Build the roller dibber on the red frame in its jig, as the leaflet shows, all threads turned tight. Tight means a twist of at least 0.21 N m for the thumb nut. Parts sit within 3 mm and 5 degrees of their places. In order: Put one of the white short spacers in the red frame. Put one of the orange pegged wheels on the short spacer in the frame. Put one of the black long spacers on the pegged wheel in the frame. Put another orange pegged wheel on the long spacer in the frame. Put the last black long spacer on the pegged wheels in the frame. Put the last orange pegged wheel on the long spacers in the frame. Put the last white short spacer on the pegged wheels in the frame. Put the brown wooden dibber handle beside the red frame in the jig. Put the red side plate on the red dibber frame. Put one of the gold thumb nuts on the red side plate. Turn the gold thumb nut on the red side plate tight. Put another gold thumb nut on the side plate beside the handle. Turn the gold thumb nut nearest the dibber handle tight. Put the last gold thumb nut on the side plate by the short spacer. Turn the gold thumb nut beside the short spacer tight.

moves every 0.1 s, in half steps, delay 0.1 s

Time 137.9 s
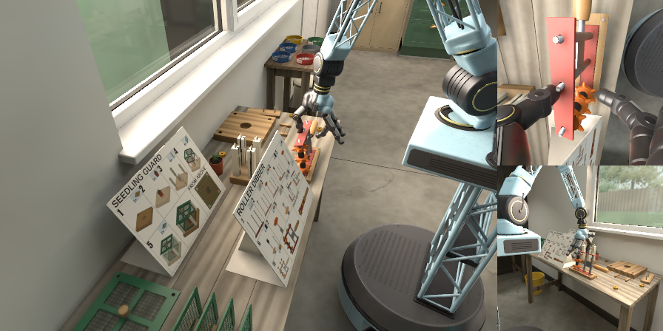C538 R557677528488599504593513467050t500460676i530621660m500533678r470624658e596506480

Rt500502500
Rt500503500
R503504498t500503500
Rt500504500
R505502497
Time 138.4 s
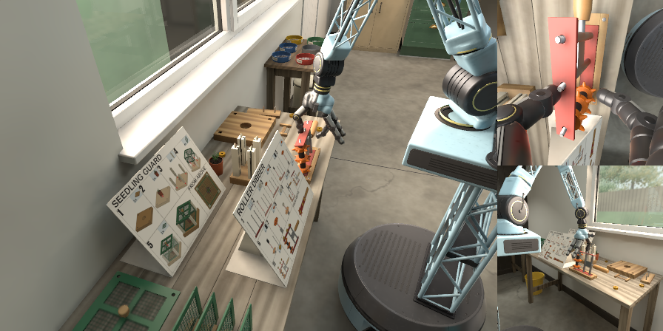C538 R557677528488599504593513466048t500462676i530621660m500533678r470624658e597506480

R507502496
R507502496
R507502496t500501501
R508502497
R508502497
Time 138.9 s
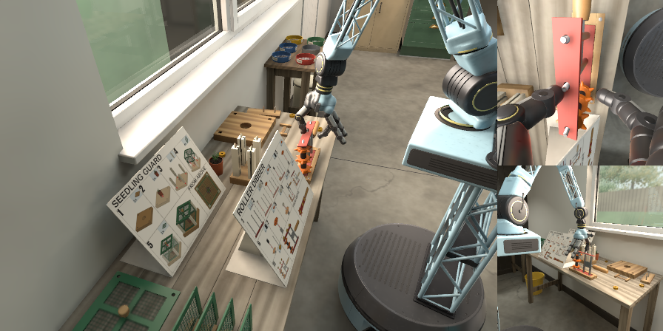C538 R559676527488599504593513466044t500466676i530621660m500533678r470624658e598505480

R505502497
R503502498t500498500
Rt500497500
Rt500496500
hold
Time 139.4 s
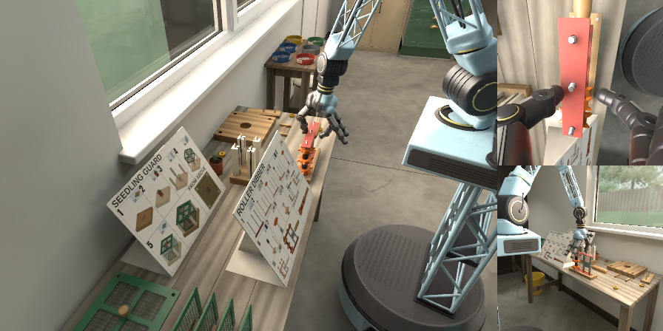C538 R560676527488599504593512466045t500465676i530621660m500533678r470624658e599505481

hold
hold
hold
R500500500
R500496500
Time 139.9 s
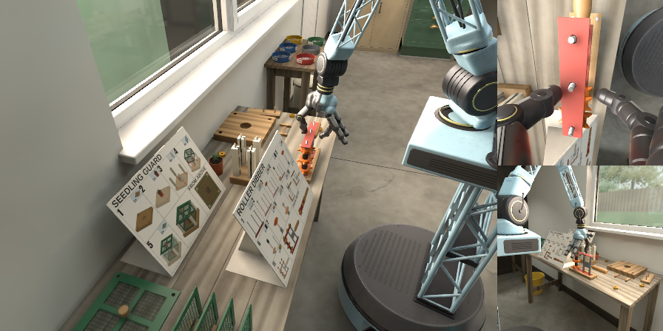C538 R560676527488599503593512466047t500463676i530621660m500533678r470624658e598505480

R498484501
R498472501i500504496m500499500
R500460504502496499500t500501500
R501458513502488499500t500506499i500502498m500492499r500499500
R510464534502468496500t500503500i500504496m500498500r500501499
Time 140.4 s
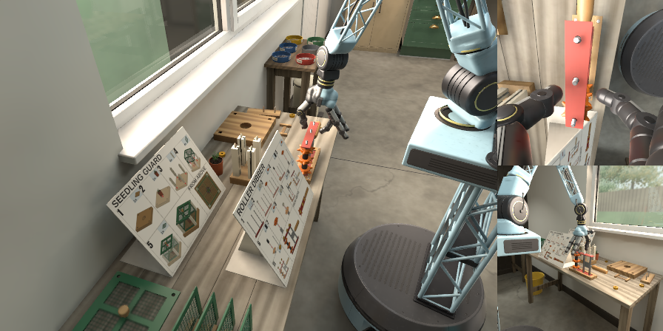C538 R560671527489599504594512468046t500463676i530621661m500533678r470624658e602502477

R518476557504448495500t500504499i500504496m500496499
R522488571506436494500t500501500i500503497m500502501
R524498575506430494500r500504496
R523504573506430494500i500503497
R525508572504432495500i500503497
